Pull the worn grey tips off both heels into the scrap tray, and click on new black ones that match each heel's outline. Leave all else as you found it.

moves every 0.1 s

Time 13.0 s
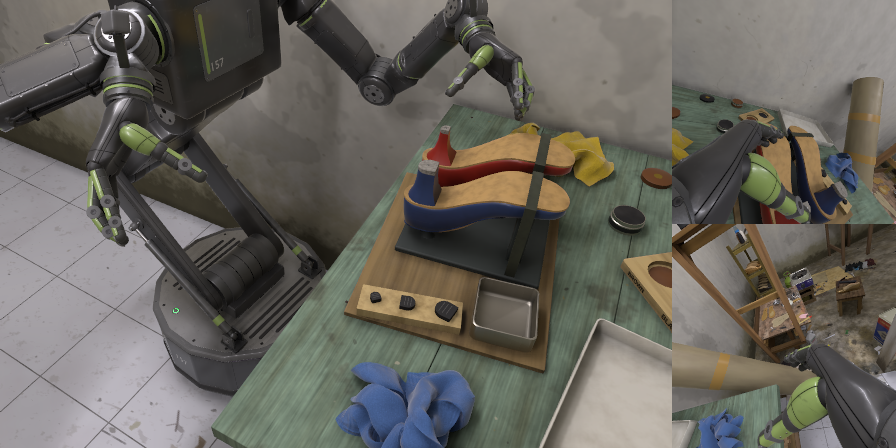C543 R447605373565555448427526436096t515488623i521606624m504606625r487607622l472604602e367597397 L565614453457542420413503548096t515512623i521394624m504394625r487393622l472396602e530654540

R500500501 L500501501
Rm500498500
Ri498500500m500481499r500489501l500498501
Ri496500500m500456485r500458494l502476507
Ri495500500m502444462r502436467l506446496
Rm502458456r503448447l507438468
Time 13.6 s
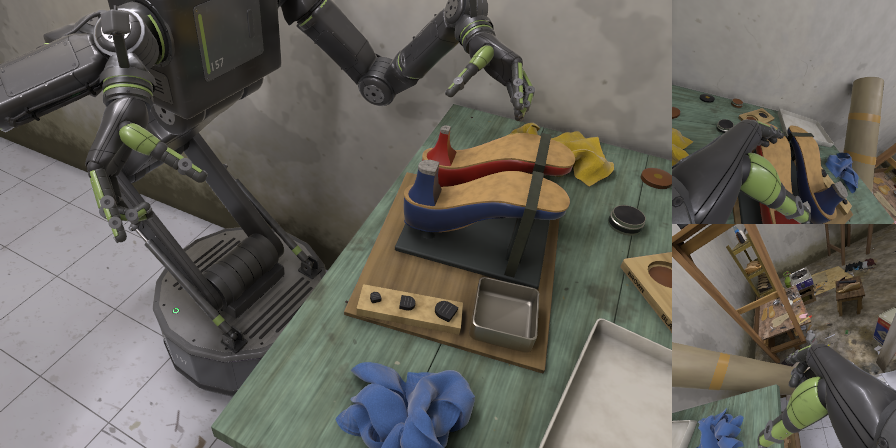C543 R447605373565555448427526436077t515488623i517605624m505553600r488551604l476564606e367597397 L565615453457542420413503548096t515512623i521394624m504394625r487393622l472396602e530654540

Ri498500500m502481468r502475456l504461454
Rl502488462
Rm500499494l500500484
Rt500501500i499499500m500500495r500501495l501501494
Rt500511501i499489501 L500496502499500499500
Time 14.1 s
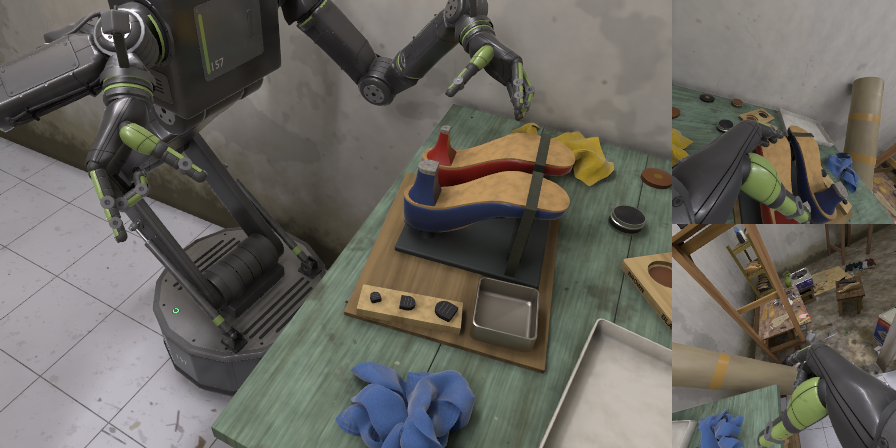C543 R447605373565555448427526436070t515489623i515604624m506543575r490539568l479539560e367597397 L565614453457542420413503548096t515512623i521394624m504394625r487393622l472396602e530654540

Rt500514501 L501490501498500498500
Rt500514499i500485496 L501482501497500497500
Rt500511493i500487489 L501476500497500496500
Rt500513485i501486483 L501475500497500496500
Rt500511485i501489487 L501480501497500496500
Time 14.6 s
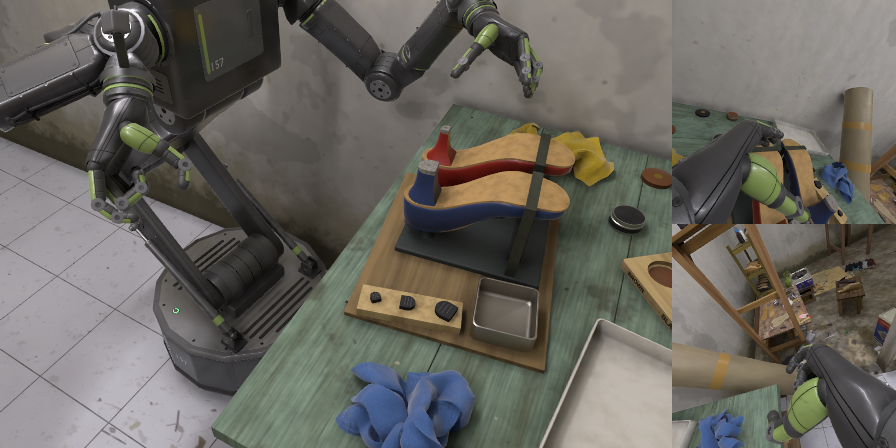C543 R447605373565555448427526436035t515512614i515579611m506543574r490540567l479539559e367597397 L566603452460541418413511548096t515512623i521394624m504394625r487393622l472396602e533650537

Rt501510489i501497493 L500488502
Rt501505495i501497498
hold
Rt500501499 L500501501
Ri500499500
hold
R500501502
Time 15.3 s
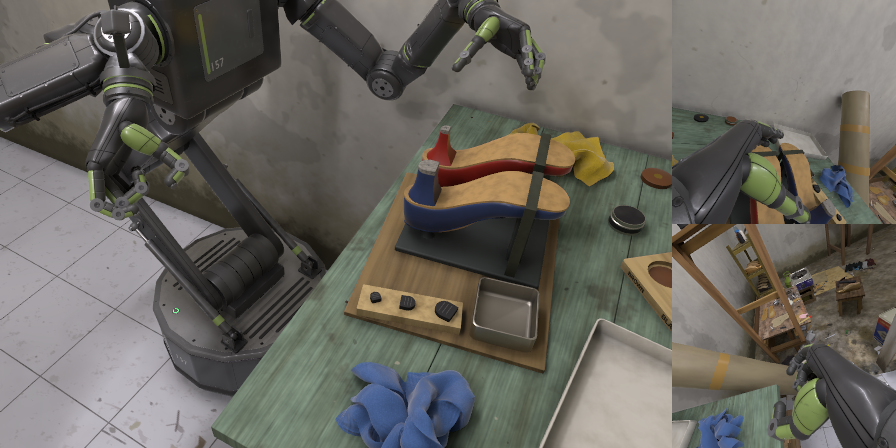C543 R447605373565555448427526436025t516519606i517575607m506543574r490540567l479539559e367597397 L566601452461540417413513548096t515512623i521394624m504394625r487393622l472396602e534649537

R499501503 L500501502
L500502503
hold
hold
L499500501
R501501502
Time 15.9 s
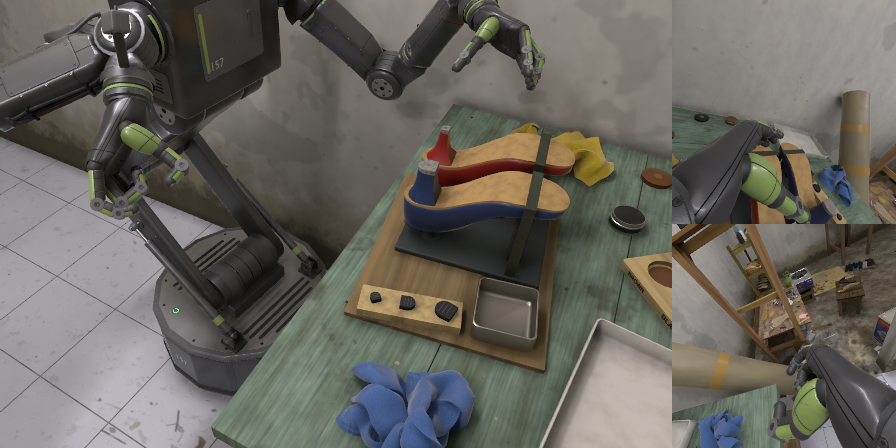C543 R447605373565555448427526436025t516519606i516575607m506543574r490540567l479539559e367597397 L566601452461540417413513548096t515512623i521394624m504394625r487393622l472396602e534649537

R502502503501499500500
R505504505503497500500
R507507507504496500500
R511510510506494500500
R514512513509492499500
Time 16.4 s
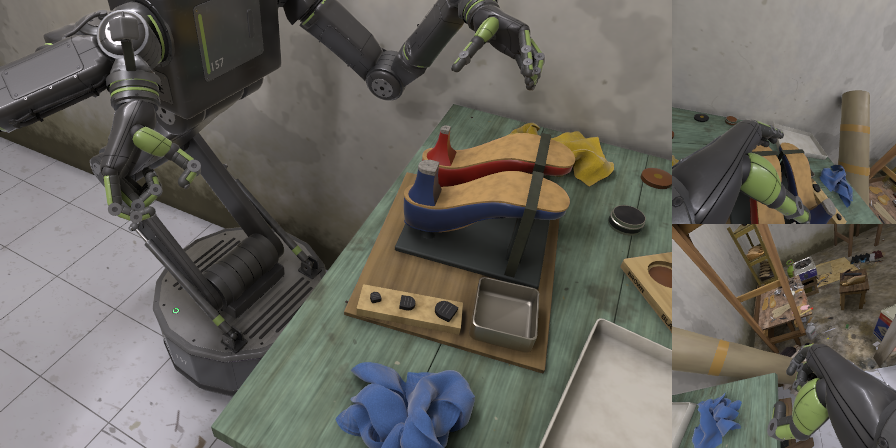C543 R450608376568558455431530434025t516519606i516575607m506543574r490540567l479539559e368597396 L566601452461540417413513548096t515512623i521394624m504394625r487393622l472396602e534649537

R516514516511491499500
R518515520512490499500
R520516524514488498500
R521516529517487498500
R522515534519487497500e507497497 Le501499500
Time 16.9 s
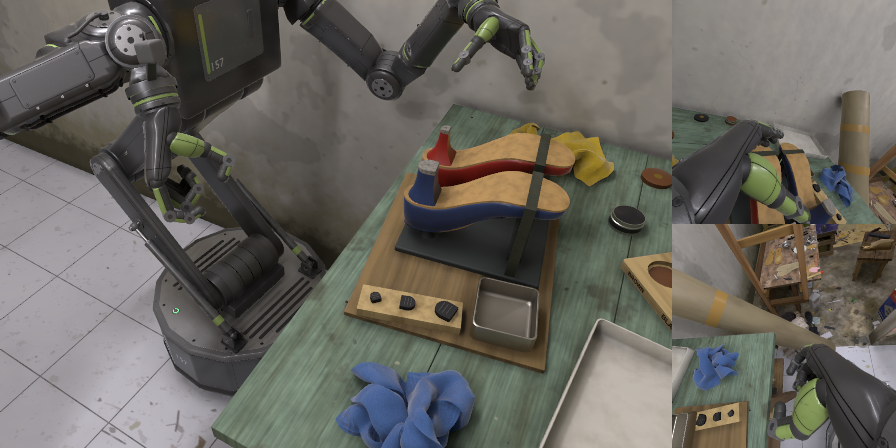C543 R462617390577564490448552432025t516519606i516575607m506543574r490540567l479539559e371598395 L566601452461540417413513548096t515512623i521394624m504394625r487393622l472396602e534649537

R522513539521487496500e507496497
R522510543523486496500e507498497
R521507548525486495500e509499496
R520502550527487494500e509499497
R518496552529488494500e509497497
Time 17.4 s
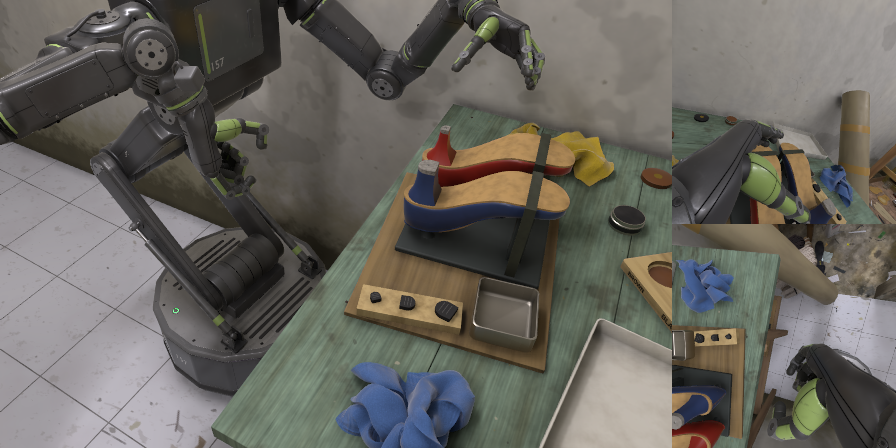C543 R473620413579552531467580450025t516519606i516575607m506543574r490540567l479539559e375597393 L566601452461540417413513548096t515512623i521394624m504394625r487393622l472396602e534649537

R517489554531489494500e509497496
R516481552532492493500e510495497
R516474549534494493500e511495497
R516468545536496494500e512497496
R516462539537498495500e513497496
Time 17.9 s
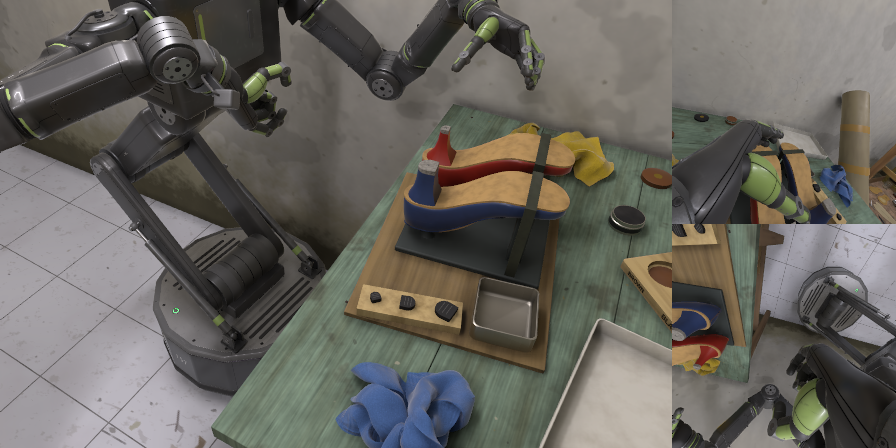C543 R482607442577512563482598503025t516519606i516575607m506543574r490540567l479539559e381595390 L566601452461540417413513548096t515512623i521394624m504394625r487393622l472396602e534649537

R517457531537501495500e511494497
R519454522538504496500e511495497
R521453512538506499500e513494497
R524456502537509501500e513495497
R526460493537512503500e512494498
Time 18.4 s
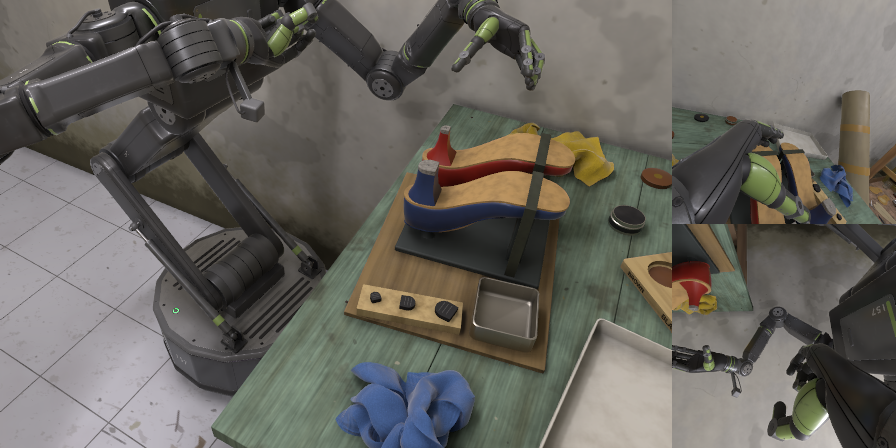C543 R495579450583466544491569572025t516519606i516575607m506543574r490540567l479539559e388592388 L566601452461540417413513548096t515512623i521394624m504394625r487393622l472396602e534649537

R528466485536513505500e512493498
R530474478534515507500e512493498
R531483473532517510500e512495498
R530492469531518513500e512494499
R528500469529518515500e512493499
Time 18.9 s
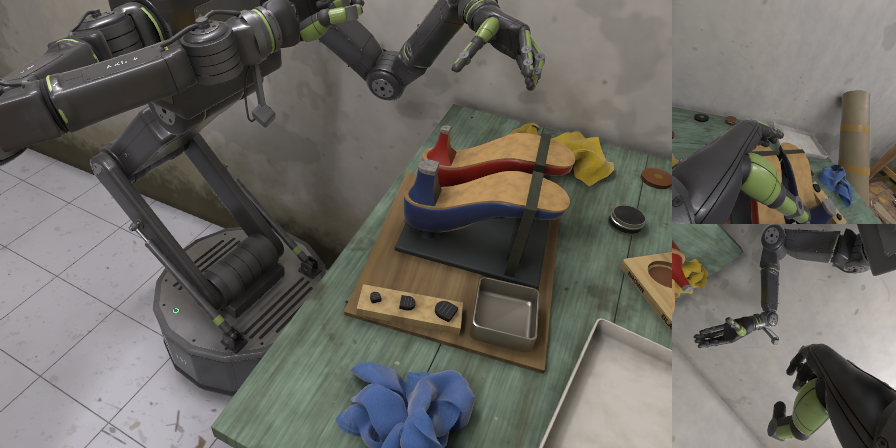C543 R511568436595467499508519598025t516519606i516575607m506543574r490540567l479539559e394589387 L566601452461540417413513548096t515512623i521394624m504394625r487393622l472396602e534649537

R526507470527518516500
R522515472526517517500e514494500
R518522475524516519500e512494500
R514527481521515521500e513494500
R509530487519513522500e513494500
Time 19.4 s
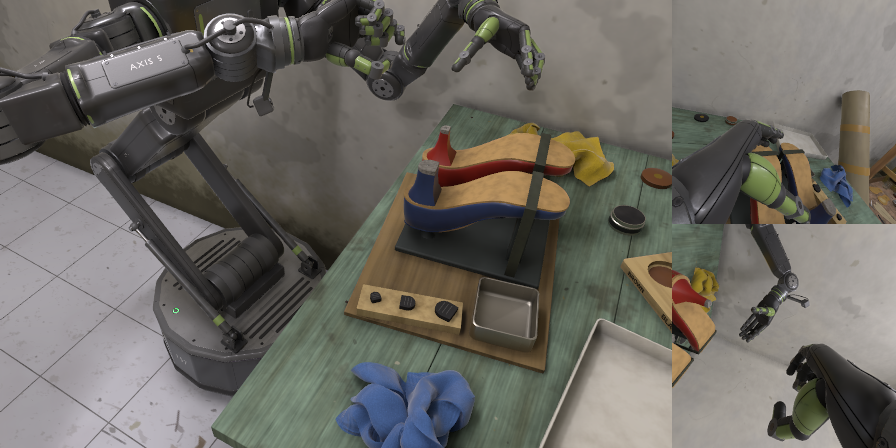C543 R523578419592510463538482591025t516519606i516575607m506543574r490540567l479539559e400586387 L566601452461540417413513548096t515512623i521394624m504394625r487393622l472396602e534649537

R504533492518511523500e512495500
R500534496516510523500e511495500
R496534501514508523500e512494501
R493532504512506522500e511495501
R490530507511505521500e510495501
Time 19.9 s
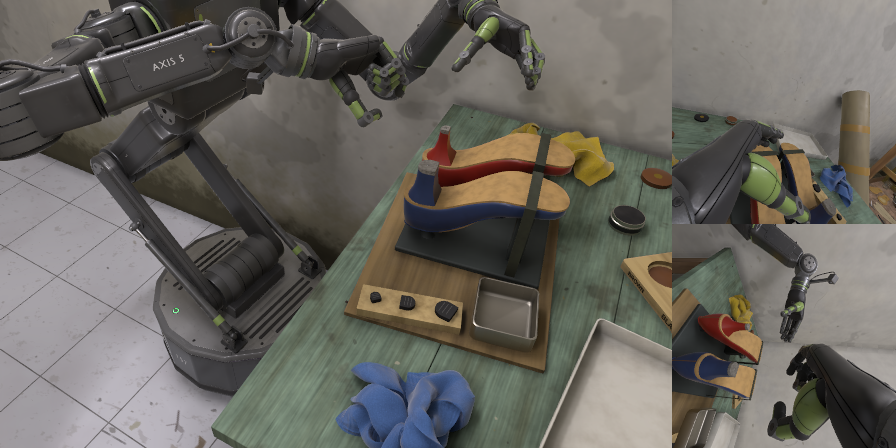C543 R521599417568561459563480575025t516519606i516575607m506543574r490540567l479539559e406584387 L566601452461540417413513548096t515512623i521394624m504394625r487393622l472396602e534649537

R487527509510504520500e509496501
R486524511509503518500
R486520511507502517500
R486517510506501515500
R487514510505500513500
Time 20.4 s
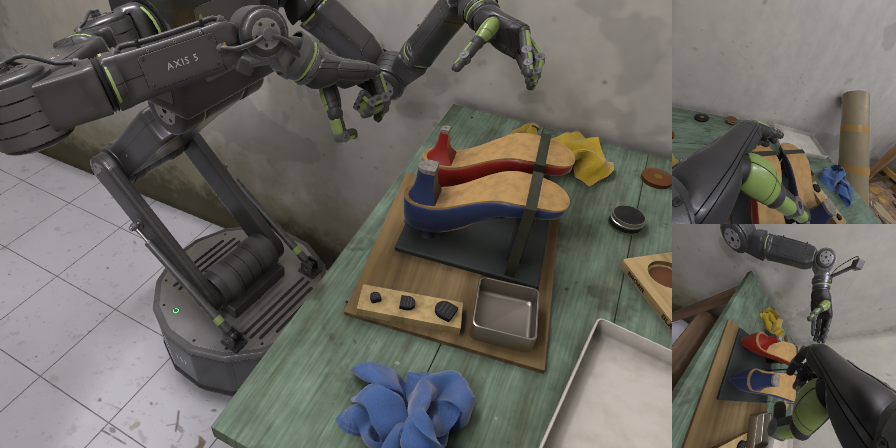C543 R513612423543584467571491570025t516519606i516575607m506543574r490540567l479539559e410582387 L566601453461540417413513548096t515512623i521394624m504394625r487393622l472396602e534649537

R489511509504500511500
R491508507503500509500
R492506506503500507500
R494504504502500504500
hold
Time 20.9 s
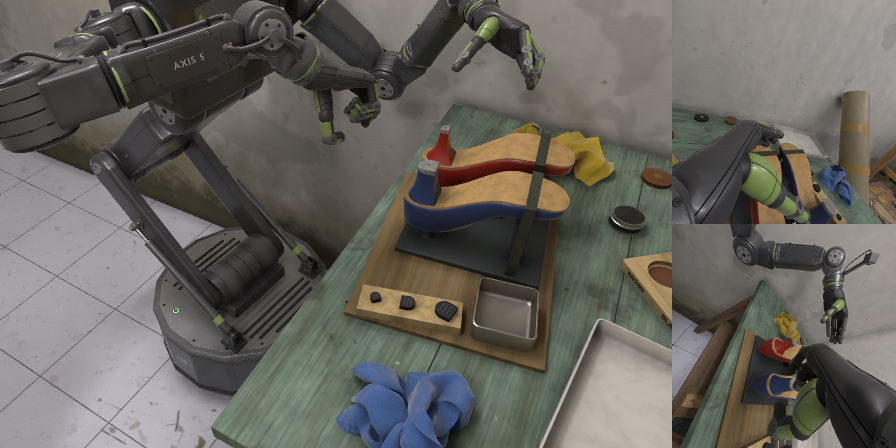C543 R509615426532590472571496570025t516519606i516575607m506543574r490540567l479539559e412582387 L566601453461540417413513548096t515512623i521394624m504394625r487393622l472396602e534649537

R499502501500500501500
hold
hold
hold
R499500501 B501498503
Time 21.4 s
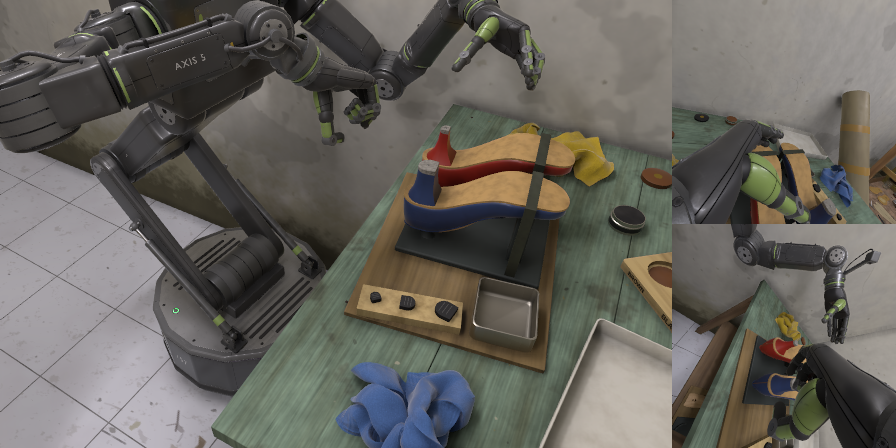C543 R509616426531591472571497570025t516519606i516575607m506543574r490540567l479539559e412582388 L566601452461540417413513548096t515512623i521394624m504394625r487393622l472396602e534649537

B505491514
B511481529
B517471545
B522463557
B525457566
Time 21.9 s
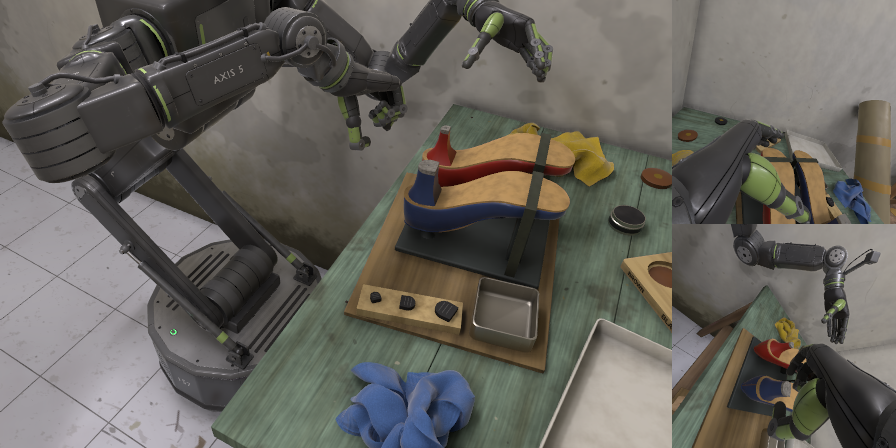C543 R520615422535591477560497580025t516519606i516575607m506543574r490540567l479539559e427582372 L572601457474540412407513534096t515512623i521394624m504394625r487393622l472396602e529649536

B526456569
B526457568
B524460563
B521465555
B516473543
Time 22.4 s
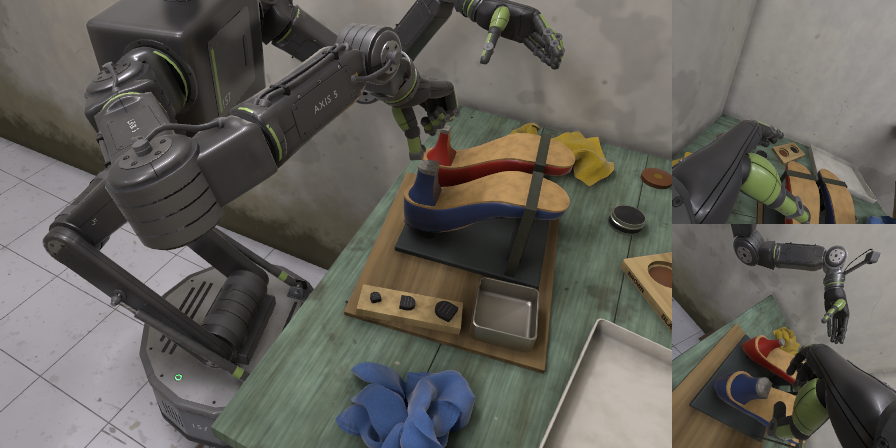C543 R538616419540591486540497592025t516519606i516575607m506543574r490540567l479539559e460582349 L581601466495540409402513511096t515512623i521394624m504394625r487393622l472396602e519649533

B510483527
B504493511
hold
hold
hold
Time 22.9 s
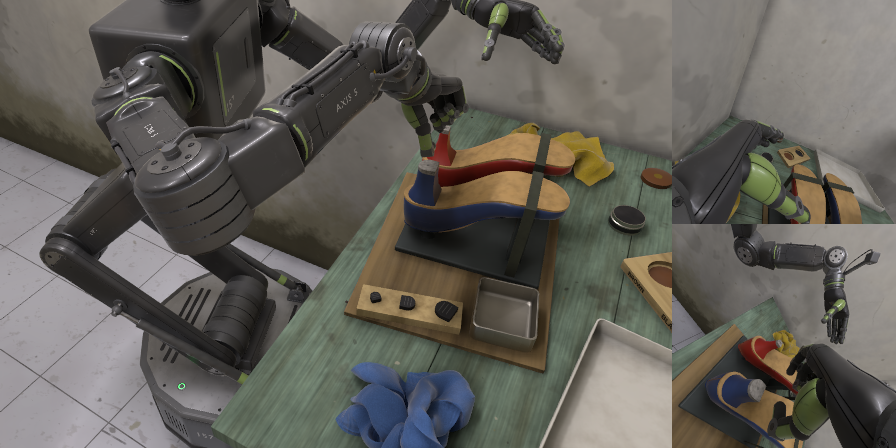C543 R540615421540591487536497593025t516519606i516575607m506543574r490540567l479539559e468581346 L581601469498540408401513508096t515512623i521394624m504394625r487393622l472396602e518649532

hold
hold
hold
hold
hold
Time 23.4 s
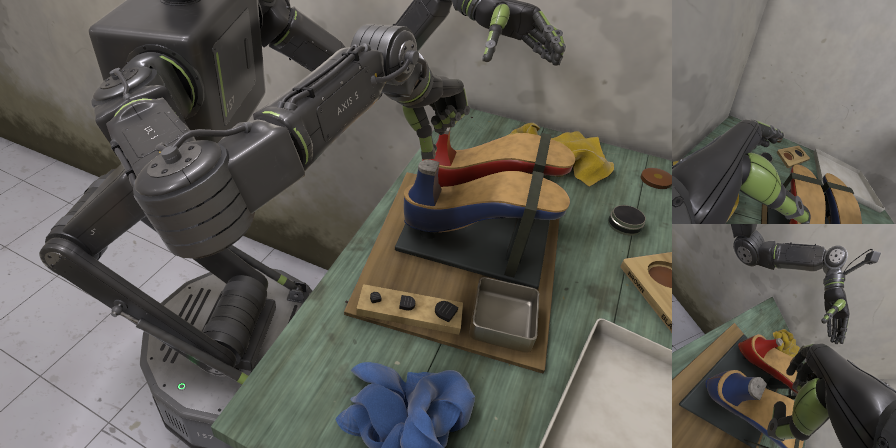C543 R541615420540591487537497593025t516519606i516575607m506543574r490540567l479539559e468582346 L582601468498540408401513508096t515512623i521394624m504394625r487393622l472396602e518649532

R499505501
R499512500
R498520500
R498525500
R498524500
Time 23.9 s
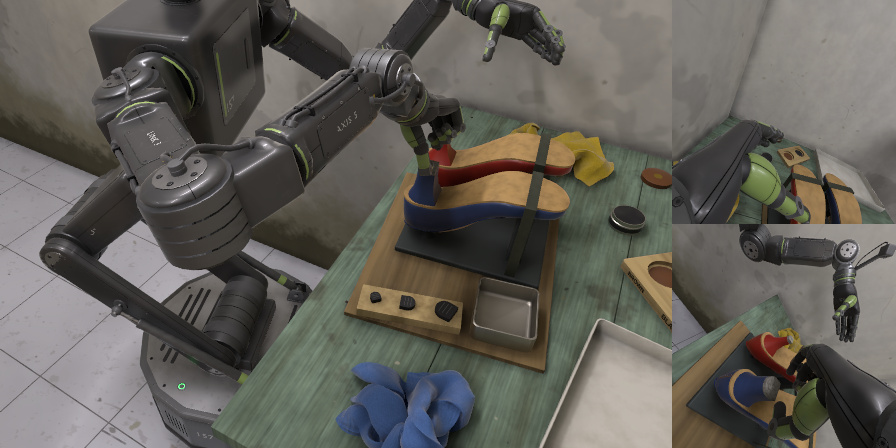C543 R540623420540591487537497593025t516519606i516575607m506543574r490540567l479539559e468585345 L582601468498540408401513508096t515512623i521394624m504394625r487393622l472396602e518649532

R499518501
R499513501
R499511501
R499506500500500499500
hold
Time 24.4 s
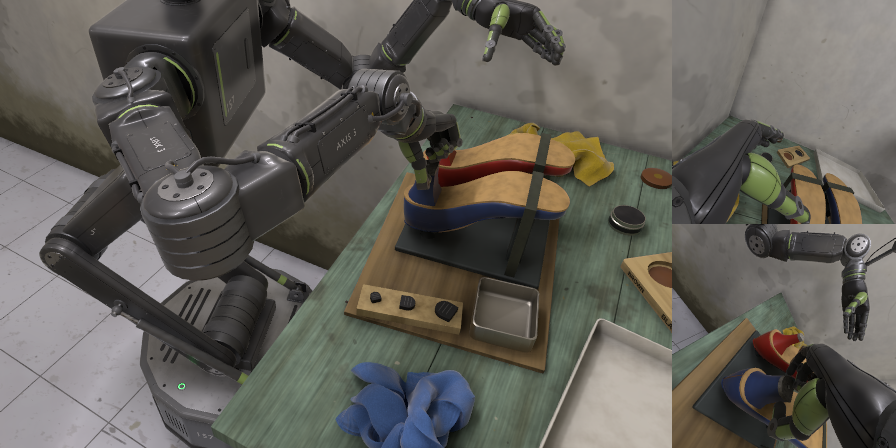C543 R540629420541590487536497593025t516519606i516575607m506543574r490540567l479539559e468588344 L582601468498540408401513508096t515512623i521394624m504394625r487393622l472396602e518649532

hold
Rt500504500i500495500
hold
Rt501504500
Ri501495500
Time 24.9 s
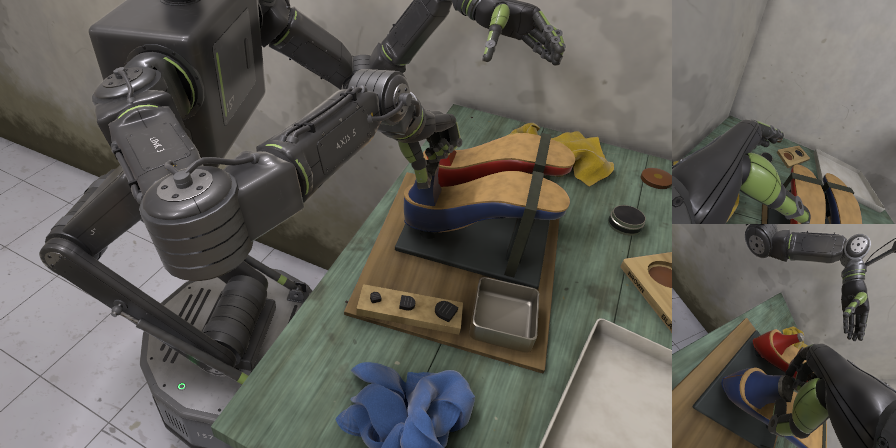C543 R540629420541590487536497593020t516522606i517570607m506543574r490540567l479539559e468588344 L582601468498540408401513508096t515512623i521394624m504394625r487393622l472396602e518649532

Ri501495500
Rt500503500
Rt500503500i500495500
Rt500502499i500498499
Rt500508497i501492496m500500498r500500497l500500498
Rt501514495i502486493m500500497
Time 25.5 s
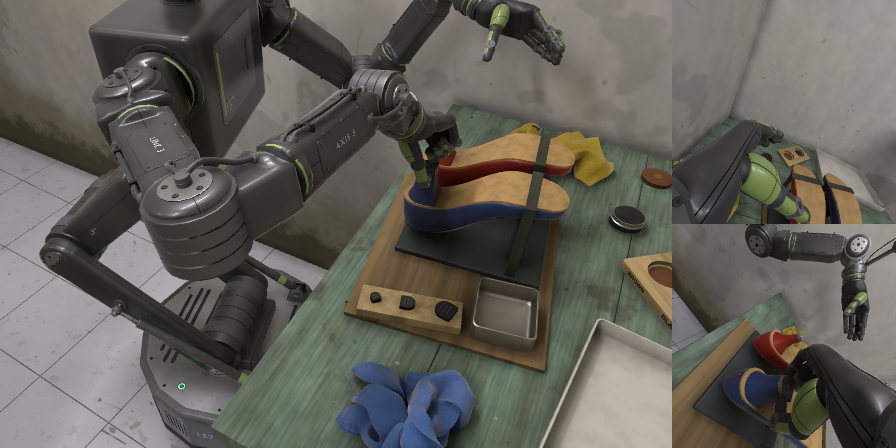C543 R540629420541590487537497593014t517525606i517565607m506543573r490540565l479539558e468588344 L582601468498540408401513508096t515512623i521394624m504394625r487393622l472396602e518649532

Rt502516494i503485492m500500497r500500497l501500497
R499499501t502517494i503483492m500500497r500500497
R499497501t502517493m500500497r500500497l501501498
R500496501m500500497r500500497l500500498
R500495501m500500497r500500497l500500498
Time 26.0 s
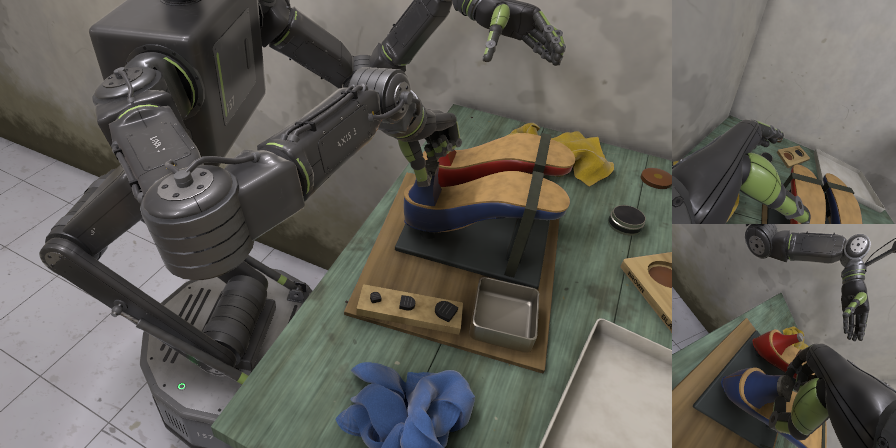C543 R540629420540591487536497593014t518526607i517565608m506543569r490540561l479540555e468588344 L582601468498540408401513508096t515512623i521394624m504394625r487393622l472396602e518649532

R499494501
R499494501m500500497r500501497l500501498
R499493501
R499492501t500518491i504483490m500500497r500501498l500501498
R499491501
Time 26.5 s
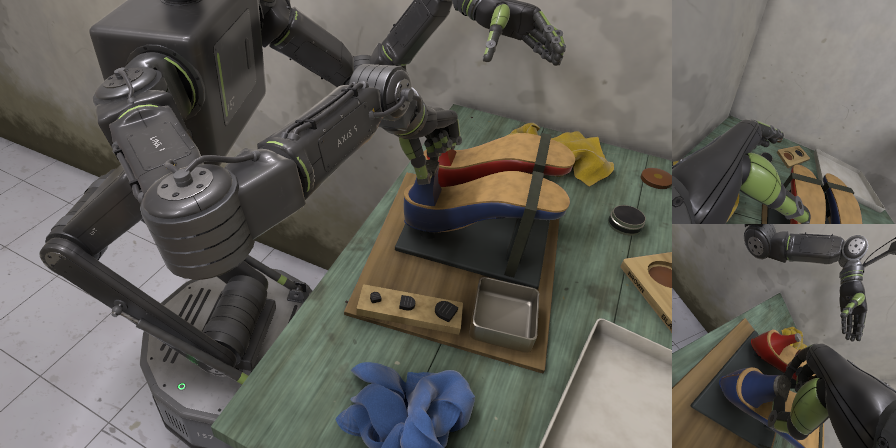C543 R541627420541590487536497593014t519526608i521565609m506544564r490541558l478541552e468588344 L582601468498540408401513508096t515512623i521394624m504394625r487393622l472396602e518649532

R498492501m500501498r500501499l500501499
R497493502
R497493502
R498490501t504516491i496482488m500501500r500501499l500500499e500491502
R498489500
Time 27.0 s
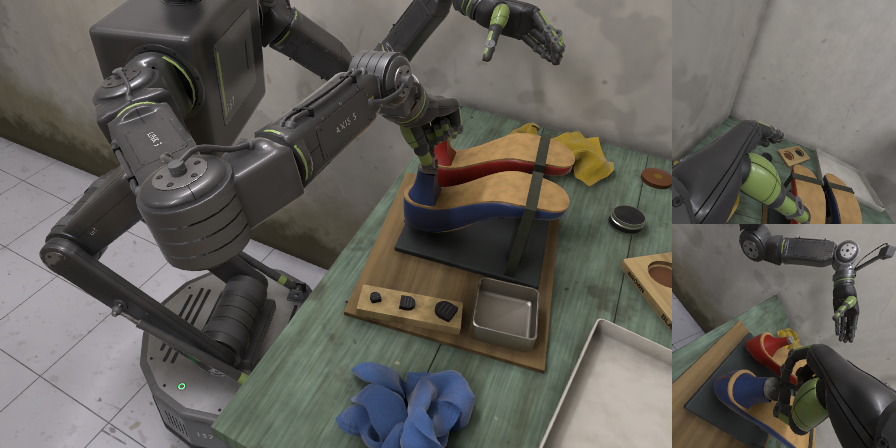C543 R541622420542590487536496593000t518539601i522551601m506545563r490542556l478542551e467585345 L582601468498540408401513508096t515512623i521394624m504394625r487393622l472396602e518649532

R498490499t502509497i498492497r499501499
R499492500i498495500r499501499
R499496501t500495505i497502506m500498512r500498510l501497509
Rt500497504i498500505
Rt500499503
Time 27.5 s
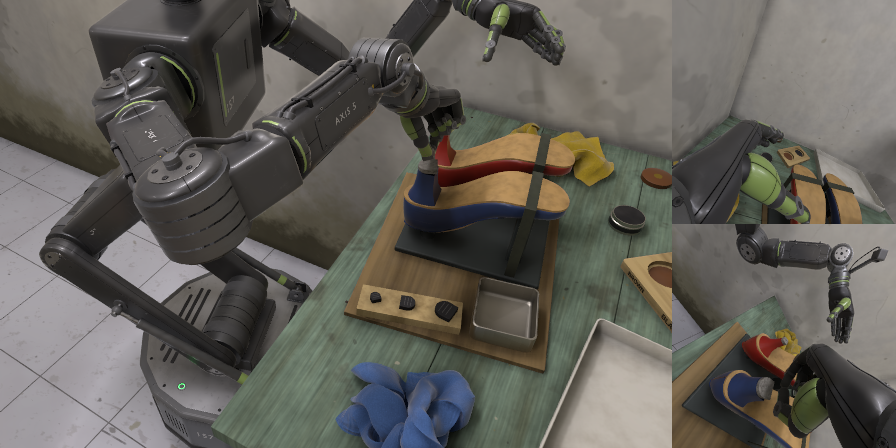C543 R540619420541590487536497593000t518537606i519552608m506543573r490540565l479539558e467583345 L582601468498540408401513508096t515512623i521394624m504394625r487393622l472396602e518649532

Rt500494501i499510501m500500502r500500502l500500502
R499502500t499483501i498519499m500501501r500500501
R499504500t499483500i498519499m500501500
R499505500t499488501i498514500
R499505500t499495499i499506500
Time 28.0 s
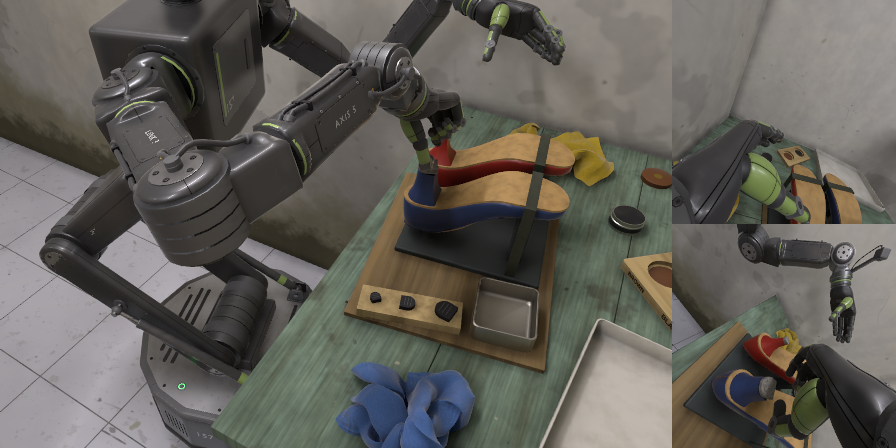C543 R540621420541590487536497593023t517520607i517573608m506544574r490540566l479539559e467584345 L582601468498540408401513508096t515512623i521394624m504394625r487393622l472396602e518649532

R499504500
hold
hold
hold
R499505500500496500500
R499510500500493500500
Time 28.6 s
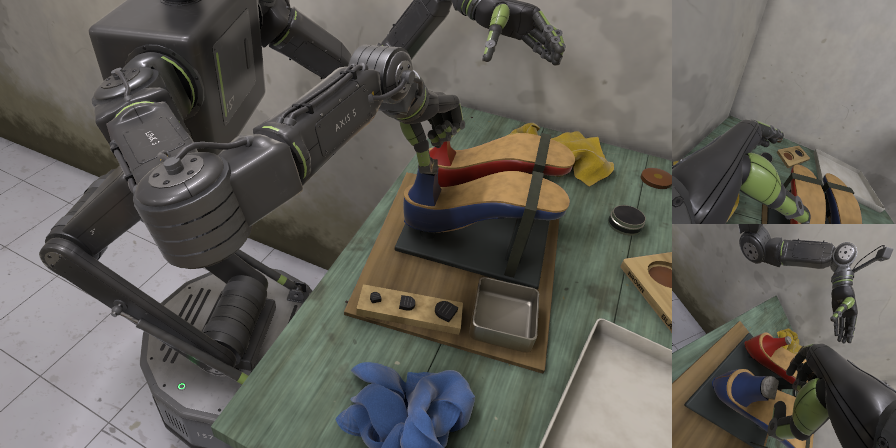C543 R540621420541590487536497593025t516519606i516574608m506544574r490540566l479539559e467585345 L582601468498540408401513508096t515512623i521394624m504394625r487393622l472396602e518649532

R499514500500492501500
R499515501500493501500
R499514501
R498511500
R498506500
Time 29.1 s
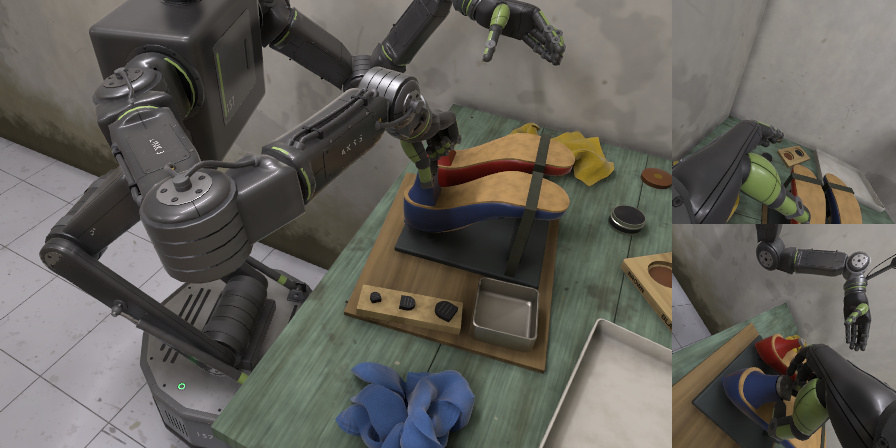C543 R540628420541591492526497597025t516519606i516574608m506544574r490540566l479539559e467589344 L582601468498540408401513508096t515512623i521394624m504394625r487393622l472396602e518649532

R499502501
hold
Rt501504500i501495500
hold
Ri501495500
